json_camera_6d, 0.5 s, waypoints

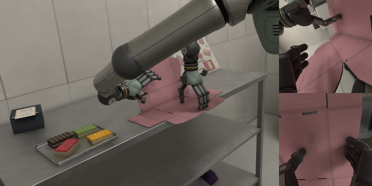R 232 41 1151, 9 95 30, 65 17 -74, 97, tips 0 -57 145, 23 57 147, 0 57 146, -23 57 146. L 53 -33 1162, 76 -18 62, -25 80 54, 82, tips 0 49 145, 23 -51 147, 0 -51 147, -23 -51 147. Base. Camera 1214, -10 -95 -29
{"right": {"position": [0.232, 0.041, 1.151], "rotation": [0.754, -0.259, 0.604, 0.651, 0.168, -0.740], "gripper": 0.097, "thumb": [0.000, -0.057, 0.145], "index": [0.023, 0.057, 0.147], "middle": [0.000, 0.057, 0.146], "ring": [-0.023, 0.057, 0.146]}, "left": {"position": [0.053, -0.033, 1.162], "rotation": [0.595, 0.566, -0.570, -0.246, 0.804, 0.542], "gripper": 0.082, "thumb": [0.000, 0.049, 0.145], "index": [0.023, -0.051, 0.147], "middle": [0.000, -0.051, 0.147], "ring": [-0.023, -0.051, 0.147]}, "base": [0.000, 0.000, 0.000]}

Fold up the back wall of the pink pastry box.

{"right": {"position": [0.235, 0.053, 1.156], "rotation": [0.740, -0.268, 0.616, 0.669, 0.201, -0.716], "gripper": 0.102, "thumb": [0.000, -0.063, 0.144], "index": [0.023, 0.056, 0.146], "middle": [0.000, 0.057, 0.146], "ring": [-0.023, 0.057, 0.146]}, "left": {"position": [0.071, -0.039, 1.134], "rotation": [0.524, 0.628, -0.575, -0.276, 0.764, 0.584], "gripper": 0.122, "thumb": [0.000, 0.075, 0.143], "index": [0.023, -0.066, 0.147], "middle": [0.000, -0.066, 0.147], "ring": [-0.023, -0.066, 0.147]}, "base": [0.000, 0.000, 0.000]}
